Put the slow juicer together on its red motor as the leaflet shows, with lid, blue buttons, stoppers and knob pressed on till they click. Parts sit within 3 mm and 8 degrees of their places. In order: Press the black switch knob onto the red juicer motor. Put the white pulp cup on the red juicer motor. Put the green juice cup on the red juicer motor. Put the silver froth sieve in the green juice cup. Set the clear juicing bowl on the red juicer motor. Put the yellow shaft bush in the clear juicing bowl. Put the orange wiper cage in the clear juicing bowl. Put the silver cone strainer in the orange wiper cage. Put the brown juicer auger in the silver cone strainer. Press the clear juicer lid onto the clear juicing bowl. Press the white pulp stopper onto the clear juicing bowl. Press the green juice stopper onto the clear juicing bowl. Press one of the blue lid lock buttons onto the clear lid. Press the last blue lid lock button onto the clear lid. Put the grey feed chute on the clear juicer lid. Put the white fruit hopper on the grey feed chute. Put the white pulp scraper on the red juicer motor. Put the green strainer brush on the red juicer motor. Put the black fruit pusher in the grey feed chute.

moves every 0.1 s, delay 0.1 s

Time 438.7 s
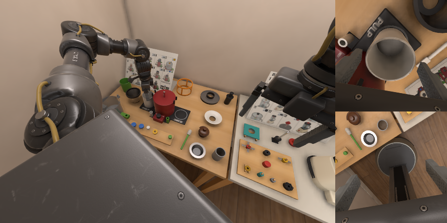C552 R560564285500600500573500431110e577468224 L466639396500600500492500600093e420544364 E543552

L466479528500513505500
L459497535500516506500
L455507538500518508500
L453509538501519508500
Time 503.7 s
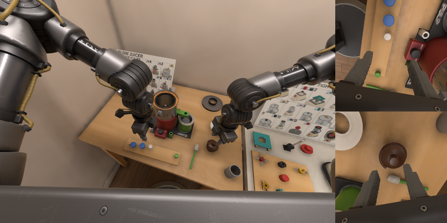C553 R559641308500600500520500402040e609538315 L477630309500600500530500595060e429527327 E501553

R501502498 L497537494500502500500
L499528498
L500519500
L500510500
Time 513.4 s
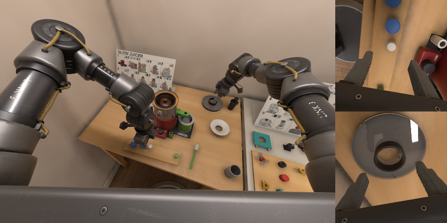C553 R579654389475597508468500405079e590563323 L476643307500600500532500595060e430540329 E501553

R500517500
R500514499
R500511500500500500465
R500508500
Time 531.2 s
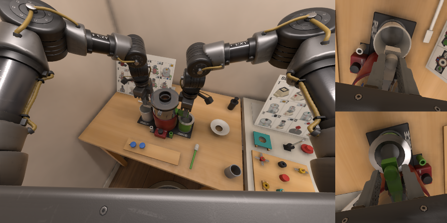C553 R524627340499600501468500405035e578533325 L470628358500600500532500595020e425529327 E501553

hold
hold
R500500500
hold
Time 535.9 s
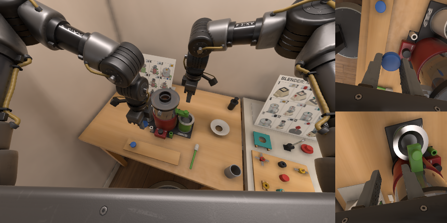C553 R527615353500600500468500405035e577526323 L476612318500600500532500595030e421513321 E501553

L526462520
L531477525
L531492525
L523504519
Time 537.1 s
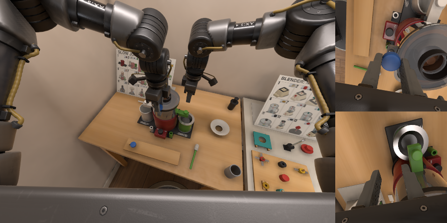C553 R527615353500600500468500405035e577526323 L491604329500600500532500595030e434510321 E501553

L499505500500500498500
L499506500
L499505500
L500505500
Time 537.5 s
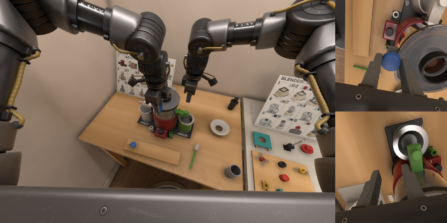C553 R527615353500600500468500405035e577526323 L490606330502600500532500595030e433512321 E501553

L500505500
L500506500
L500505500
L500505500
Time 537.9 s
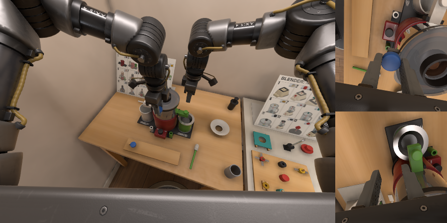C553 R527615353500600500468500405035e577526323 L490608330502600500532500595030e433514322 E501553

L500505500
L500507500
L500508500
hold
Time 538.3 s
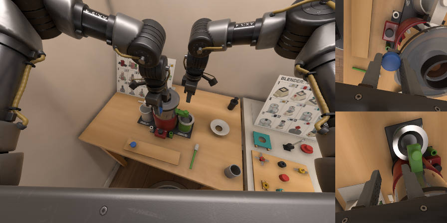C553 R527615353500600500468500405035e577526324 L490609330502600500532500595030e433514323 E501553

hold
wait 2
L500505500
L500503500
L500500500
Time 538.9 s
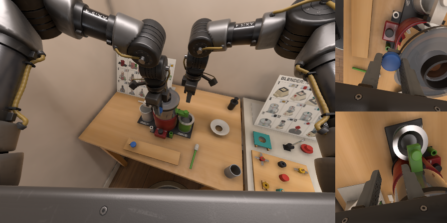C553 R527615353500600500468500405035e577526323 L490609330501600500532500595030e433514323 E501553

hold
hold
hold
L500500500500500500515
hold
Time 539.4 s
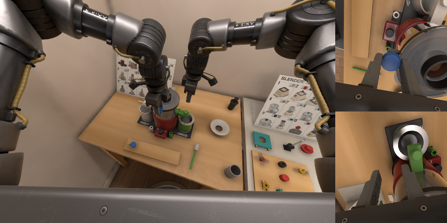C553 R527615353500600500468500405035e577526323 L490609329501600499532500595030e433514322 E501553

hold
hold
hold
hold
hold
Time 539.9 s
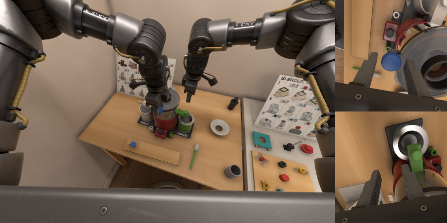C553 R527615353500600500468500405035e577526323 L490609330501600499532500595045e433514322 E501553

hold
R517500499 L494486499
R533500499 L485475498501500500505e482479490
R541500499 L471483493e470484490
R539499498 L461504488e462499495
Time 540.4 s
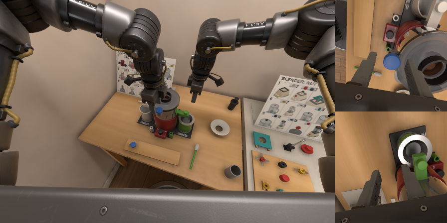C553 R538615353500600500468500405035e586525321 L484602329501600500532499595050e427509320 E501553

R529500499 L460525485e465515502
R519500500 L465538485e474524506
R510501501 L471546484e481530509
L476547484
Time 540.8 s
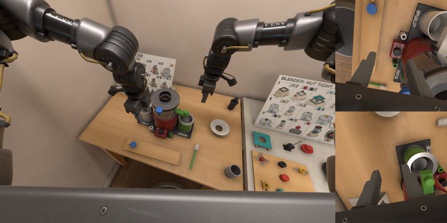C553 R547615353500600500468500405035e594525319 L470616322501600500532499595050e415517321 E501553

L478546484
L477547484500500501500
L476548485
L478546486e488538504
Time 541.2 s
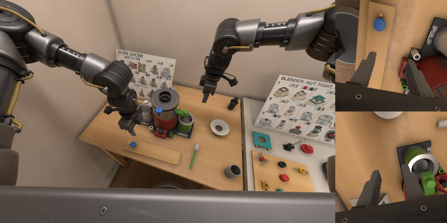C553 R547615353500600500468500405035e594525319 L460635316501600500531500595050e409533325 E501553

L480542486e489536501
L484535488e491530500
L487527491
L491518494
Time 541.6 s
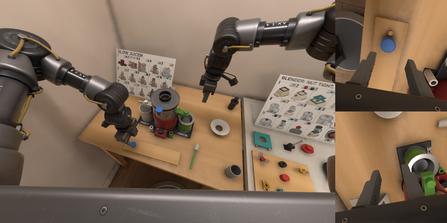C553 R547615353500600500468500405035e594525319 L453650311501600500532500595050e405546325 E501553

L495511496500500501500
hold
hold
hold
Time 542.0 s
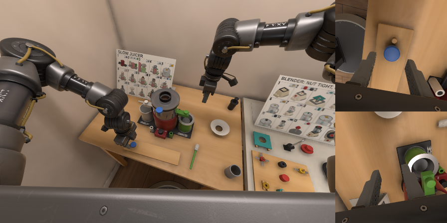C553 R547615353500600500468500405035e594525319 L452653310500600500532500595050e405548325 E501553

hold
L500510501
L501520501e496523500
L501522500e494529498
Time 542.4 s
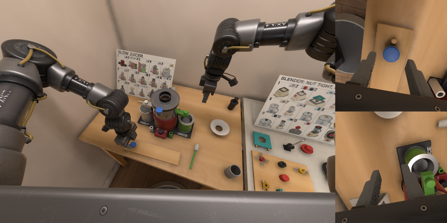C553 R547615353500600500468500405035e594525319 L452657311500600500532500595050e404553325 E501553

L501517500500500500468e495522498
L500510500
L500505500
L500501500
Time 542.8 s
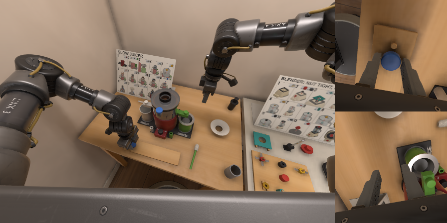C553 R547615353500600500468500405035e594525319 L453662311500600500532500595030e404559324 E501553

hold
hold
L501482501
L502463502
L506449506
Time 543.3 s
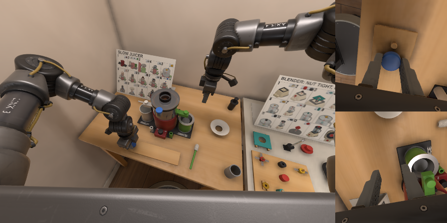C553 R547615353500600500468500405035e594525319 L453658311500600500532500595029e403553324 E501553

L510446510
L515447517e509452499
L518450521e512454497
L521451524e513458496
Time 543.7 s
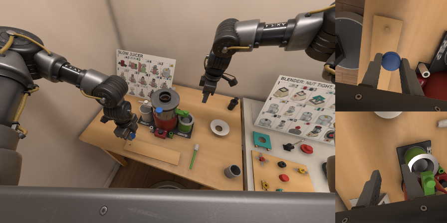C553 R547615353500600500468500405035e594525319 L457636316500600500532500595029e406534324 E501553

L522451525e514461495
L522451526e515464494
L523453525e516467494
L523454526e518469493
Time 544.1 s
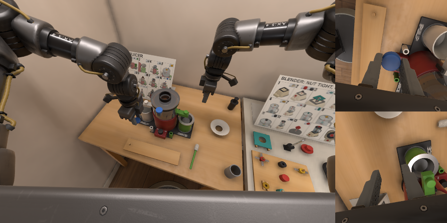C553 R547615353500600500468500405035e594525319 L466616326500600500532500595029e412519322 E501553

L524455528e522470493
L527461531
L531468536
L535481540
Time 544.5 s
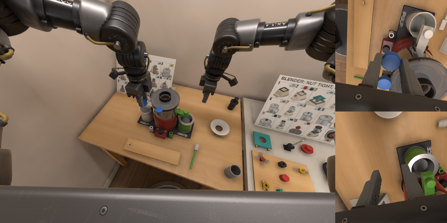C553 R547615353500600500468500405035e594525319 L477599338500600499532501595029e424509320 E501553

L538493543
L538504544
L537511543
L534514539
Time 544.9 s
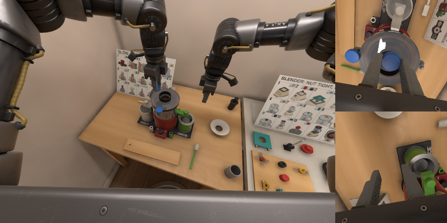C553 R547615353500600500468500405035e594525319 L492596356500600499532501595029e446513321 E501553

L529514534
L520514525
L512514515
L504510506
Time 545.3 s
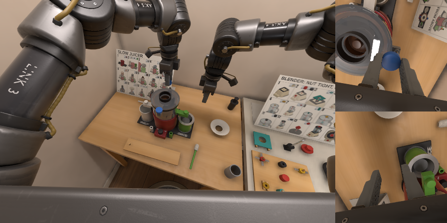C553 R547615353500600500468500405035e593525319 L502601368500600499532501595029e463521321 E501553

L500505502
hold
hold
hold
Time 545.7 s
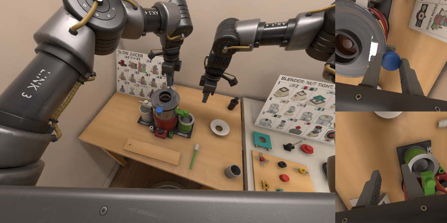C553 R547615353500600500468500405035e594525319 L503603369500600500532500595029e464522321 E501553

L500501500
L500503500500500499500
L500505500500500498500
L500506499
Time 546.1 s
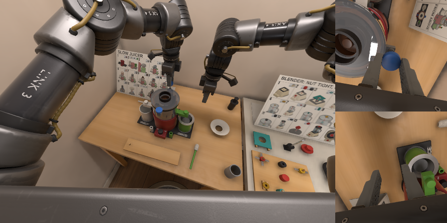C553 R547615353500600500468500405035e594525319 L503604369500600500532500595029e462523321 E501553

L500506499
L500506500
L500505500
L499505500
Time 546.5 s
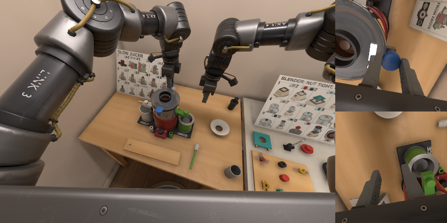C553 R547615353500600500468500405035e594525319 L503607369501600500532500595029e462524322 E501553

L499507500
L499506500
L500505500
L500507500
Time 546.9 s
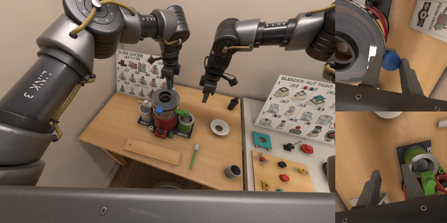C553 R547615353500600500468500405035e594525319 L503608369502600500532500595029e461525323 E501553

L500508500
hold
hold
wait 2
L500505500
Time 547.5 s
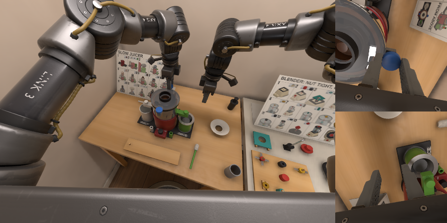C553 R547615353500600500468500405035e594525319 L503609369502600500532499595029e462526323 E501553

L500502500
L500500500
hold
hold
hold
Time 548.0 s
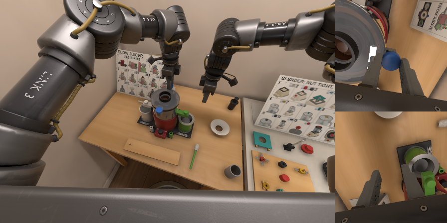C553 R547615353500600500468500405035e594525319 L503608369501600499532500595029e462526322 E501553

L500499500500500500515
hold
hold
hold
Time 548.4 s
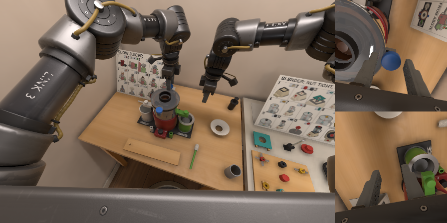C553 R547615353500600500468500405035e594525319 L503608369501600499532500595044e462526322 E501553

hold
hold
R508493490 L502484495
R517485480 L505470487e496475493
R524478472e529477480 L513470472500499500500e492472493
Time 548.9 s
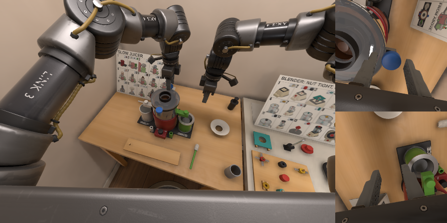C554 R549613350500600500468500405035e599523316 L504605367501600499531500595044e462521320 E501553

R527476468e529471476 L520483457500498500500
R526476468e529476475 L523496450
R524478471e529483475 L522506451500498501500e499491496
R521482476 L521517454500498501500e506498497
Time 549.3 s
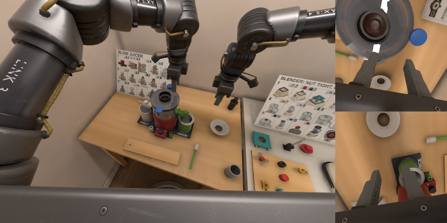C553 R560604338500600501468501405035e610513307 L511599351501600500530500596044e459515320 E501553

R518485480 L521525455500498501500e509509501
R513488485 L520532457499498500500e511518504
R508492490 L518536461
R503496496 L516538464500499500500
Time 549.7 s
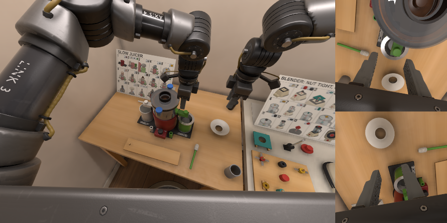C553 R566598331500600500468500405035e617510300 L520610333500600500527500596044e463520320 E501553

R501499499 L516539465500499500500
L513538472500499500500e516533503
L509536480e511530503
L505529489500499500500
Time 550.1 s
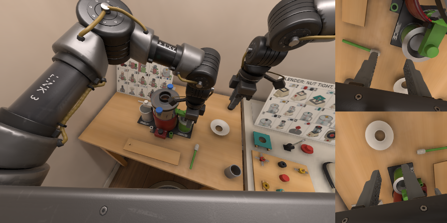C553 R567598330500600500468500405035e617510300 L526625320500600500525500597044e470533321 E501553

L502521495
L500511499
hold
hold
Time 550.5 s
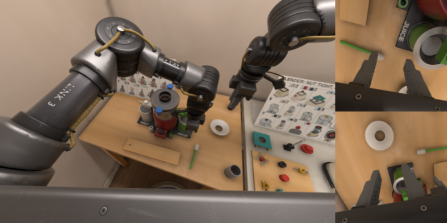C553 R567598330500600500468500405035e617510300 L527633318500600500525500597044e472537321 E501553

L500500500
hold
B500500497
B499500488
B497500474
B495500459
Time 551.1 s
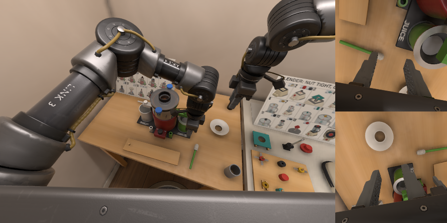C553 R567598330500600500468500405035e619510298 L527633318500600500525500597044e474537321 E501553

L502499498 B494500447
R503499498 L502499498 B493500437
B492500430
B491501426
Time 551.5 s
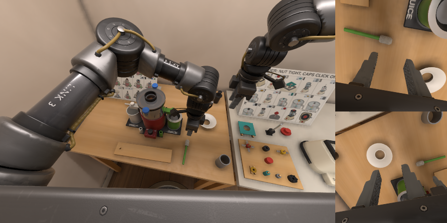C553 R567598330500600500468500405035e620510296 L527633318500600500525500597044e475537321 E501553

R499500499 B491501422
L500500499 B491501422
B492501426
B492501431
